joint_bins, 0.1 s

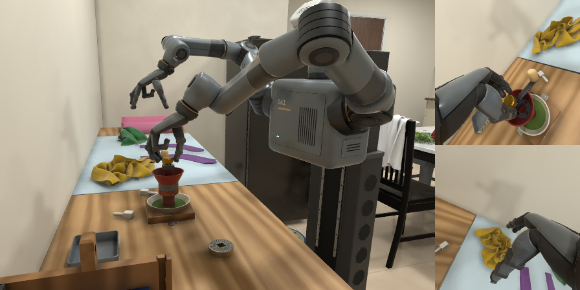R joints 50 134 -43 114 -76 61 -140, 447 -424 1088, -1 0 -100, 87 -49 -1, 96, tips 17 -13 122, 29 106 123, 6 107 125, -13 40 67. L joints 115 43 -100 118 69 -49 79, 497 -121 971, 0 1 -100, -83 56 0, 34, tips 16 -21 123, 26 -72 125, 6 -72 124, -13 -40 66. Torso joints 569. Base. Camera 805 707 1204, -48 -85 -22, -87 49 1

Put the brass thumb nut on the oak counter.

128 128 128 128 128 128 128 255 128 128 128 128 128 128 128 128 128 128 128 128 128 130 128 124 151 143 82 90 128 128 128 128 128 128 128 128 128 128 128 128 127 128 128 128
